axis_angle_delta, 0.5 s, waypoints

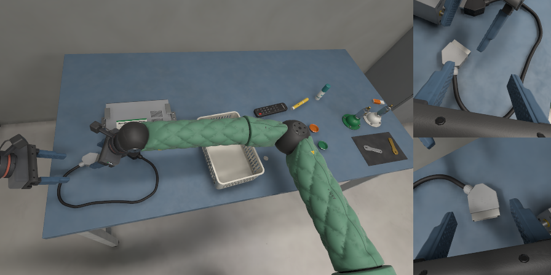R 822 261 59, 29 60 -74, 90 -44 -1, 70. L 785 355 109, -1 -71 -70, -100 1 1, 70. Camera 420 153 785, 41 -32 -85, -39 -91 15

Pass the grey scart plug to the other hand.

right position: 0.5 1.0 -4.1; rotation: -0.44 -0.33 -0.83 0.2
left position: 0.0 0.0 0.0
